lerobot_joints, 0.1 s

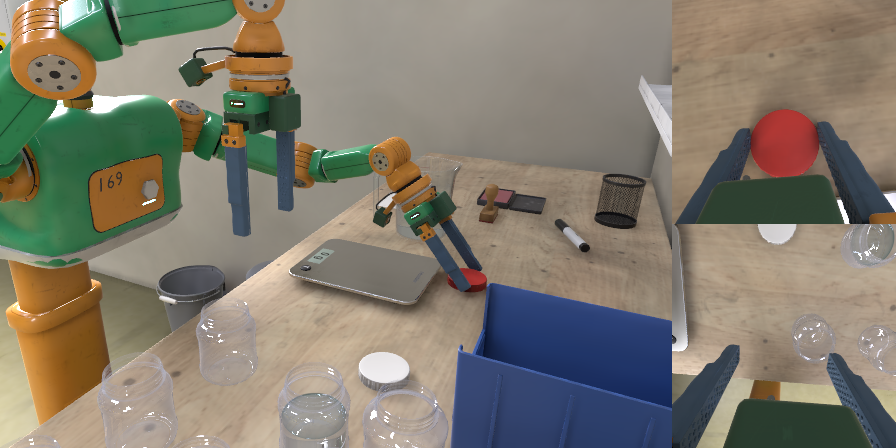R joints 135 -1 -124 47 -36 100 -140, 397 -42 194, 0 0 -100, 0 -100 0, 80. L joints 60 37 -40 70 46 -69 14, 580 256 23, 64 -3 -77, -5 -100 0, 60. Torso joints 769. Camera 715 -507 399, -41 84 -37, 90 44 1
{"right_j1.pos": 134.6, "right_j2.pos": -1.4, "right_j3.pos": -123.6, "right_j4.pos": 47.5, "right_j5.pos": -36.4, "right_j6.pos": 100.0, "right_j7.pos": -140.3, "right_grip.pos": 100, "left_j1.pos": 60.1, "left_j2.pos": 36.7, "left_j3.pos": -39.9, "left_j4.pos": 69.9, "left_j5.pos": 45.7, "left_j6.pos": -68.9, "left_j7.pos": 14.4, "left_grip.pos": 75, "t1.pos": 769.0}

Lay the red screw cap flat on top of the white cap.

{"right_j1.pos": 134.7, "right_j2.pos": -1.3, "right_j3.pos": -123.6, "right_j4.pos": 47.6, "right_j5.pos": -36.4, "right_j6.pos": 100.0, "right_j7.pos": -140.3, "right_grip.pos": 100, "left_j1.pos": 63.5, "left_j2.pos": 36.2, "left_j3.pos": -39.9, "left_j4.pos": 71.5, "left_j5.pos": 46.5, "left_j6.pos": -73.6, "left_j7.pos": 14.3, "left_grip.pos": 63, "t1.pos": 769.0}
